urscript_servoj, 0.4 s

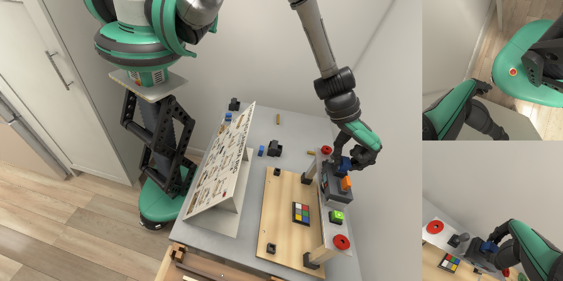R joints 28 140 -89 112 53 -25 88, 54 -729 1089, -21 -12 -97, 33 -94 4, 15, tips 15 30 124, 23 59 126, 6 60 125, -10 43 55, -22 42 51. L joints 0 8 -4 20 32 -27 -38, 70 271 516, -64 5 -76, -74 23 64, 96, tips 15 12 123, 21 -106 124, 4 -106 125, -13 -107 122, -28 -104 102. Torso joints 411. Base. Camera -420 -652 1484, 54 44 -72, 65 -76 3
servoj([0.4948, 2.4506, -1.5607, 1.9527, 0.9203, -0.4330, 1.5349]) # right
rq_move(216) # right
set_thumb([0.015, 0.030, 0.124]) # right
set_index([0.023, 0.059, 0.126]) # right
set_middle([0.006, 0.060, 0.125]) # right
set_ring([-0.010, 0.043, 0.055]) # right
set_little([-0.022, 0.042, 0.051]) # right
servoj([-0.0038, 0.1395, -0.0635, 0.3564, 0.5540, -0.4631, -0.6646]) # left
rq_move(0) # left
set_thumb([0.015, 0.012, 0.123]) # left
set_index([0.021, -0.106, 0.124]) # left
set_middle([0.004, -0.106, 0.125]) # left
set_ring([-0.013, -0.107, 0.122]) # left
set_little([-0.028, -0.104, 0.102]) # left
set_torso([0.411])
set_base([0.000, 0.000, 0.0000])

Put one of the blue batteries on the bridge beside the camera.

servoj([0.5106, 2.4375, -1.5740, 1.9475, 0.8971, -0.4387, 1.5470]) # right
rq_move(253) # right
set_thumb([0.017, 0.046, 0.120]) # right
set_index([0.022, 0.049, 0.123]) # right
set_middle([0.006, 0.054, 0.123]) # right
set_ring([-0.010, 0.044, 0.055]) # right
servoj([-0.0054, 0.1396, -0.0638, 0.3591, 0.5527, -0.4638, -0.6627]) # left
set_base([0.000, 0.000, 0.0002])
